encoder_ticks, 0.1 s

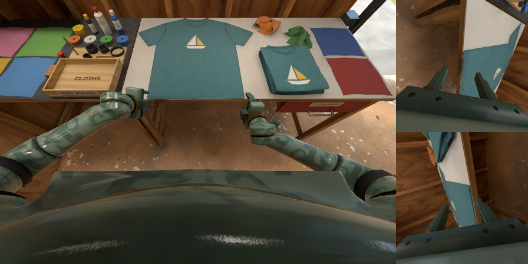R joints 18 43 -56 113 -13 -66 10, 482 -215 886, 91 0 -42, -42 0 -91, 63. L joints 25 47 -48 115 36 -74 -23, 486 230 891, 65 -8 -75, 74 -16 66, 63. Torso joints 387. Base. Head 0 66. Camera 109 0 1400, 41 0 -91, 0 -100 0
2247,2542,1412,3330,1899,1299,2159,63,2338,2581,1505,3359,2460,1203,1790,63,387,0,0,2048,2048,2799

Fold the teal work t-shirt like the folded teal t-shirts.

2253,2529,1407,3294,1880,1322,2166,65,2270,2559,1519,3340,2273,1290,1852,65,387,0,0,2048,2048,2799
